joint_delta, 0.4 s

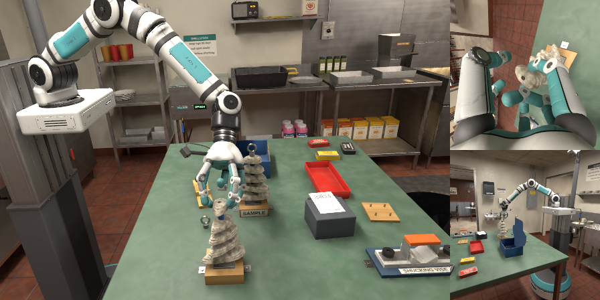R joints 23 54 80 -55 50 -30, 614 -400 217, -10 -64 -77, 67 53 -52, 47, tips 0 -49 146, 23 -10 147, -12 -17 93, -15 18 146, -47 -15 147. Torso joints 888. Base. Camera 654 -1022 633, -3 91 -41, 100 1 -5

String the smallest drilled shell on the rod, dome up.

R500504498499499502485t500500501i489507495m500501500r510492494l500499500 B500500500
